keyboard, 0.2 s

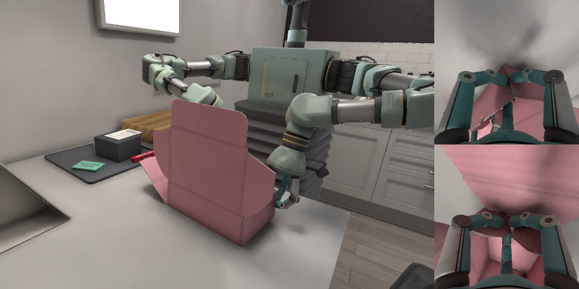R -68 352 615, -19 94 -29, 86 30 41, 13, tips 0 -15 133, 12 6 132, -13 8 133. L 155 347 547, -25 95 -18, 43 -6 -90, 9, tips 0 17 132, 7 -4 128, -12 -4 129. Base. Camera 381, 2 34 94, 100 -5 0

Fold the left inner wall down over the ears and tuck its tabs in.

R> a1 r3 w1 z9 thumb 0 -2 0 index 3 1 0 middle -2 1 0 L> x9 thumb 0 0 -1
